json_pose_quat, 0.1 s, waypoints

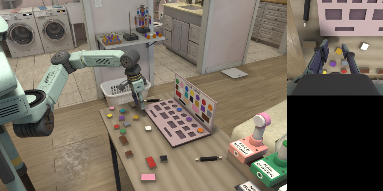R 689 -29 915, 15 -4 -99, -22 -98 0, 40. Base. Camera 202 -755 1492, 49 70 -52, 81 -59 -3
{"arm": {"position": [0.689, -0.029, 0.915], "rotation": [0.010, 0.991, -0.111, 0.078], "gripper": 0.040}, "base": [0.000, 0.000, 0.000]}

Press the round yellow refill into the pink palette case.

{"arm": {"position": [0.602, 0.022, 0.915], "rotation": [0.009, 0.991, -0.116, 0.073]}}
